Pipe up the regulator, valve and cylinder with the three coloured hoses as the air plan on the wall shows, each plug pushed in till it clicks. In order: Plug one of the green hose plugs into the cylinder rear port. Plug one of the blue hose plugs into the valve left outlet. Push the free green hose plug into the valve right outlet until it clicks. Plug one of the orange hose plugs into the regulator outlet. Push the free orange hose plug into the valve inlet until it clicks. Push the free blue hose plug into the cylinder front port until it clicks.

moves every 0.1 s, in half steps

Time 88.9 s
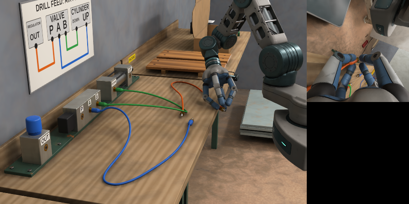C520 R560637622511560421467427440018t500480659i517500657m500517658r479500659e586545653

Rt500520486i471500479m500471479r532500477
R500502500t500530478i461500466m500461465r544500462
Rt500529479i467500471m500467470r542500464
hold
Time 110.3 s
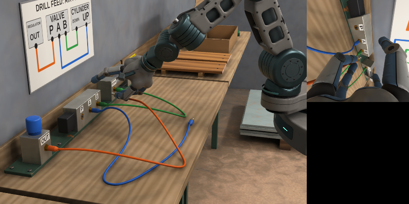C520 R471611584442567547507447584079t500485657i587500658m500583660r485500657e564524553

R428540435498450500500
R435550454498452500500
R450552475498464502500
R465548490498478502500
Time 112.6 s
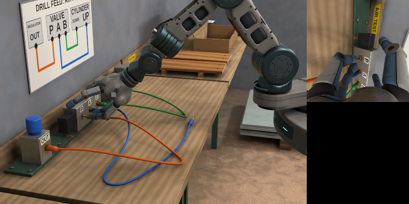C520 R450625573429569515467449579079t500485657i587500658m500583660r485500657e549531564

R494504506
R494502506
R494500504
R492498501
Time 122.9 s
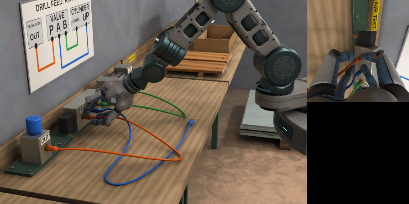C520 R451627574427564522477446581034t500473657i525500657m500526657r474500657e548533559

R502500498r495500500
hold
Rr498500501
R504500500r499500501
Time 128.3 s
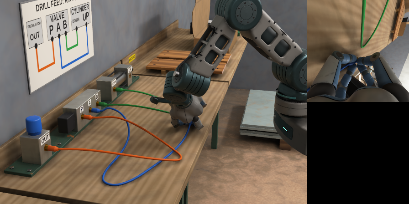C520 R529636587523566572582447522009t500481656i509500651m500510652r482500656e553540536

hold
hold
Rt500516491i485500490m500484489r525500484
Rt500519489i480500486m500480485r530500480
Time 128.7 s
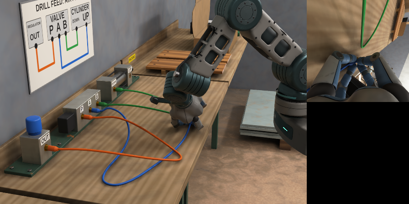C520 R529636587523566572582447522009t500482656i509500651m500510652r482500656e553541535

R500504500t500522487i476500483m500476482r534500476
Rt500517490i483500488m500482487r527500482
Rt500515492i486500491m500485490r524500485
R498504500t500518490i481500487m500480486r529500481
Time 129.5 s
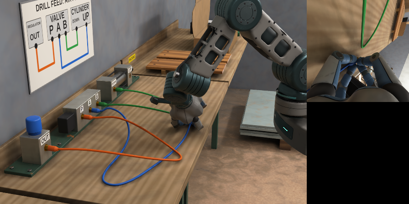C520 R529637587523566572582447522008t500482655i508500651m500509651r483500655e552541535

hold
Rt500526485i491500497m500490496
Rt500526484i513500504m500513503
Ri517500507m500518507
Ri520500508m500520508
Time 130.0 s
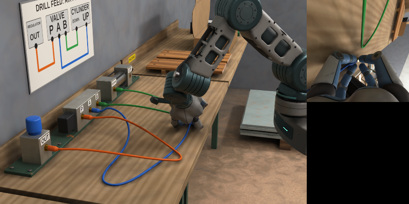C520 R529637587523566572582447522017t500482655i516500655m500518655r483500655e552541535

Ri521500507m500521506
Ri521500505m500521505
Ri522500503m500522503
Ri522500502m500522502r541500465
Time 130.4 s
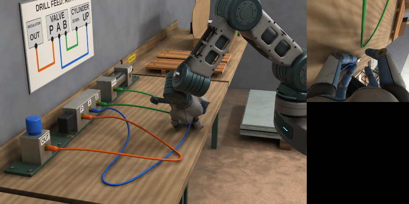C520 R529637587523566572582447522046t500482655i545500663m500547663r483500655e552541535

Ri522500500m500522500
Ri522500499m500522498
Ri522500497m500522497
Ri522500496m500522495
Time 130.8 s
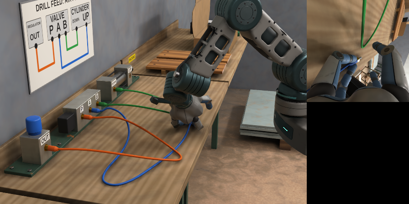C520 R529637587523566572582447522069t500482655i569500662m500570662r483500655e552541535

hold
R498502500
R498492502
R498478506
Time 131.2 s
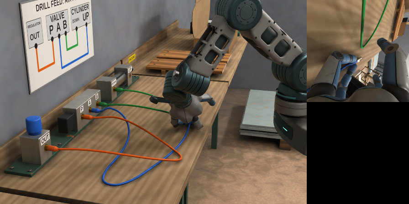C520 R529636587523566572582447523084t500482655i583500659m500585658r483500655e553540536

R497452518500494500500
R492430534500484500500
R482424559500470500500
R475430580500458500500
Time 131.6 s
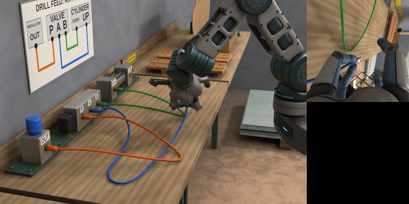C520 R526622596511566574577447536084t500482655i583500659m500585658r483500655e560532541

R470442596500452500500
R467454602500452500500
R465466608500452500500
R463476610500450500500
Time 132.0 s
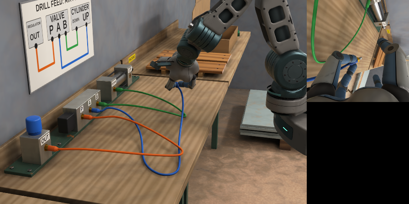C520 R518612619485567573559447561084t500482655i584500659m500585658r483500655e571522554

R463482612500450502500
R463488612500450502500e534486568
R459496612498450502500e519492569
R457500611498448502500e505496582
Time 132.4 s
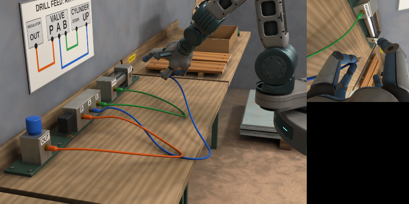C520 R508611642460567562533447578084t500482655i584500659m500585658r483500655e578519569

R456504613500448502500
R456510615500450502500
R452520613498450502500
R451526607498448502500
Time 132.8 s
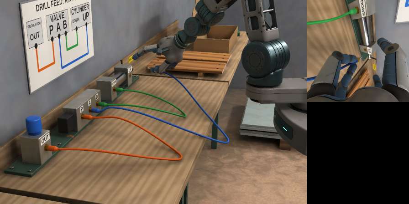C520 R498614665440567544503447585084t500482655i584500659m500585658r483500655e574520594

R453536597498448502500
R456542583498450502500
R462544560498462502500
R471544538498476502500
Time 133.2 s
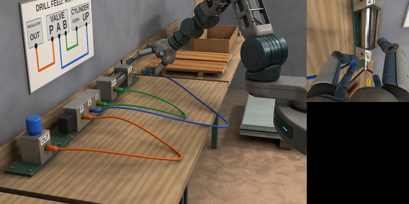C520 R489622680430567524478447582084t500482655i584500659m500585658r483500655e569528625

R479534517500488502500
R487524507500496500500
R494512500
R498504500
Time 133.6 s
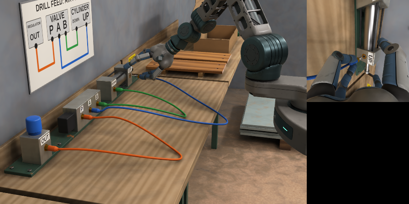C520 R487626682429567521475447581084t500482655i584500659m500585658r483500655e566532631

hold
hold
R498500500
R494500502498500498500
R492498503498500494500
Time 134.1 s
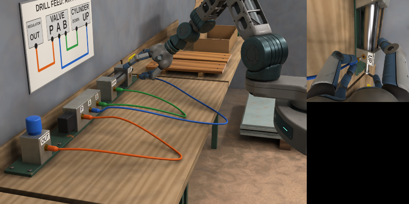C520 R486626682430568521474448582084t500482655i584500659m500585658r483500655e566532632

R490498503498502494500
R488496503498502494500
R488498503498502494500
R490498505499502492500
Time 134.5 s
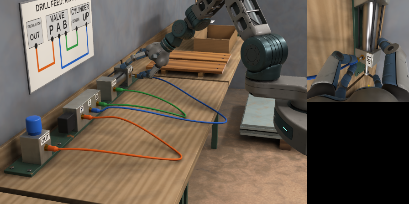C520 R484626683433571521473450583084t500482655i584500659m500585658r483500655e564533630

R490498505498502494500
R492500505498500496500
R494502506
R496504506
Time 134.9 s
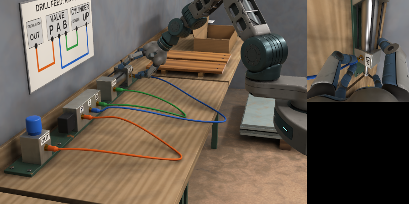C520 R482626684435574521472452583084t500482655i584500659m500585658r483500655e562534631

R496504504
R496504504
R496502506
R492500503
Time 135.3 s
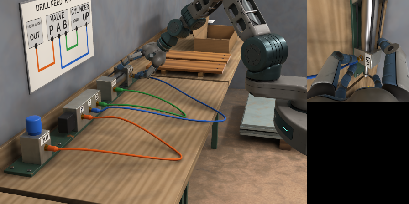C520 R481627685435573520472452583084t500482655i584500659m500585658r484500655e562534632

R490498503
R492498501
hold
hold
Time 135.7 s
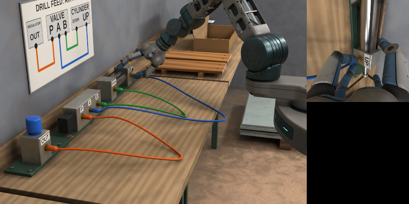C520 R481626685436574520472452583084t500482655i584500659m500585658r483500655e561535632

R488500503
R482498503
R478500503
R476498502
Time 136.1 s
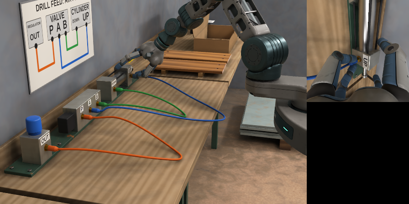C520 R479626685436574520472453584084t500482655i584500659m500585658r483500655e560535632

R470498502
R466498504502500502500
R472498502
R470498502
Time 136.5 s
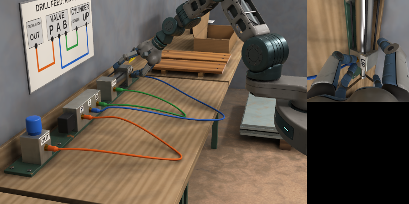C520 R477626686437575521472453584083t500484654i584500659m500585658r485500654e559536632

R472502498
R474502498
R478502499
R484502497
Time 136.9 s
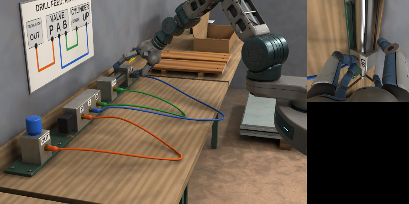C520 R477626686437575521472453584083t500484654i584500659m500585658r485500654e559536632

R486502497
hold
R486502499
hold
Rt500504499i498500499m500495500r520500489
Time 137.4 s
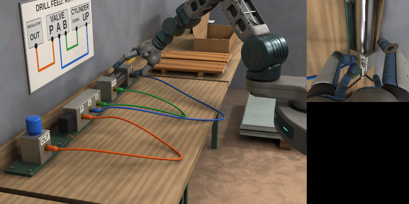C520 R477626686437574521472453584083t500484654i584500659m500585658r485500654e559536632

R492504497t500493503i492500498m500489499r493500503
R500502498i491500499m500489500
R510494495i490500499m500489500
R522476493i489500500m500488500
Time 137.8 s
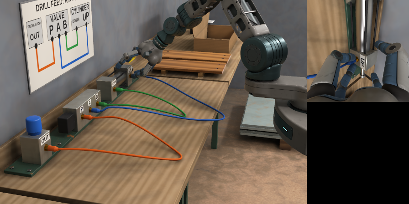C520 R478625685436574521472452583077t500477657i574500658m500574658r481500656e560535631

R547446485i488500500m500488500
R571424481i488500500m500488500
R586420474i488500500m500488500
R588426472i488500500m500488500
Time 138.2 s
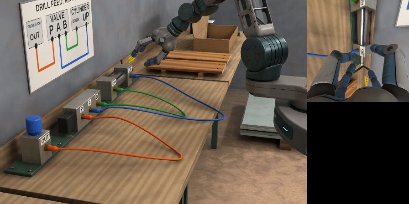C520 R494609681435573521473452583061t500477657i558500658m500557658r478500657e572525622

R578440475i488500500m500488500
R561452482i488500500m500488500
R541468489i488500500m500488500
R524480494i488500500m500488500
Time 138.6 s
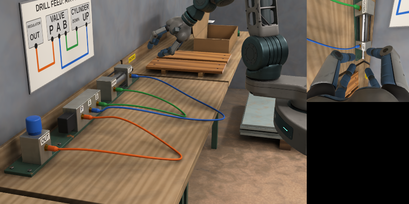C520 R505600677435573521473452583047t500477657i544500658m500543658r478500657e581520612

R510492497i487500500m500487500
R504498500i487500500m500487500
Rt500498500m500492500r497500500
Rt500497501i492500500m500493500r495500501
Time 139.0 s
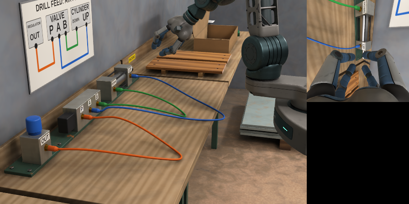C520 R506599677435573521472452583035t500476657i530500658m500530658r477500657e582519611

Rt500497500
hold
Rr499500500
hold
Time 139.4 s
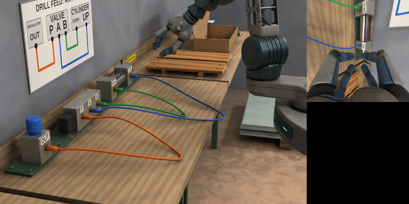C520 R506599677436574521472452583034t500474657i527500658m500526658r474500658e582519611

hold
hold
hold
hold
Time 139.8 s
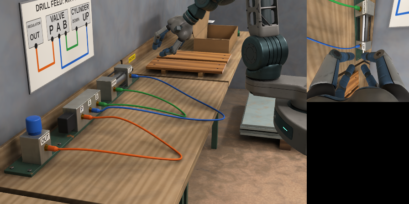C520 R506599677436574521472452583034t500473657i527500658m500526658r474500658e582519611

done
